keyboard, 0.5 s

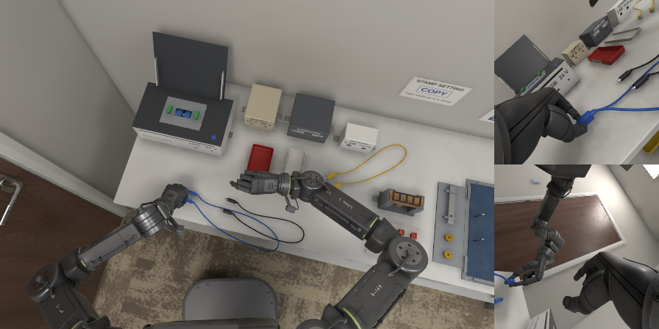R -19 973 261, -80 49 35, -60 -73 -34, 19, tips 13 17 104, 13 61 105, 5 36 62, -8 34 55, -18 33 50. L -192 1108 242, 9 99 7, -37 9 -92, 0, tips 14 -30 104, 13 -47 106, 5 -38 53, -8 -34 48, -18 -35 43. Base. Camera 1159, 1 95 31, 100 -1 0

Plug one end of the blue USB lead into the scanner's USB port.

L> d36 r52 w18 i13 e16 l12 thumb -1 0 0 ring 0 -1 -1
